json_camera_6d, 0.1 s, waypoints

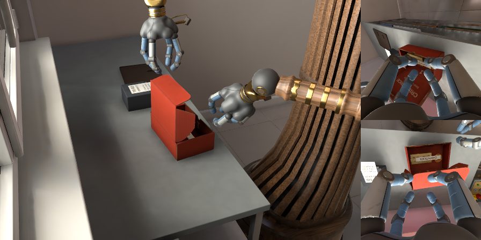R -62 -199 1363, 9 88 46, -40 46 -80, 59, tips 0 -40 179, 38 -1 180, 0 38 178, -38 -2 179. L 143 -20 1343, -38 33 86, 80 59 13, 31, tips 0 26 179, 25 0 179, 0 -25 178, -26 0 179. Base. Camera 1675, 0 -83 -56
{"right": {"position": [-0.062, -0.199, 1.363], "rotation": [0.914, 0.111, -0.390, -0.395, 0.457, -0.797], "gripper": 0.059, "thumb": [0.000, -0.040, 0.179], "index": [0.038, -0.001, 0.180], "middle": [0.000, 0.038, 0.178], "ring": [-0.038, -0.002, 0.179]}, "left": {"position": [0.143, -0.020, 1.343], "rotation": [0.465, -0.740, 0.486, 0.798, 0.588, 0.132], "gripper": 0.031, "thumb": [0.000, 0.026, 0.179], "index": [0.025, 0.000, 0.179], "middle": [0.000, -0.025, 0.178], "ring": [-0.026, 0.000, 0.179]}, "base": [0.000, 0.000, 0.000]}

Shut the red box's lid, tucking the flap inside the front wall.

{"right": {"position": [-0.098, -0.207, 1.397], "rotation": [0.853, 0.065, -0.518, -0.482, 0.479, -0.734], "gripper": 0.060, "thumb": [0.000, -0.041, 0.179], "index": [0.041, -0.001, 0.180], "middle": [0.000, 0.041, 0.179], "ring": [-0.041, -0.002, 0.179]}, "left": {"position": [0.153, -0.019, 1.271], "rotation": [0.436, -0.747, 0.503, 0.842, 0.535, 0.064], "gripper": 0.058, "thumb": [0.000, 0.039, 0.179], "index": [0.039, 0.000, 0.179], "middle": [0.000, -0.039, 0.178], "ring": [-0.039, 0.000, 0.179]}, "base": [0.000, 0.001, 0.000]}
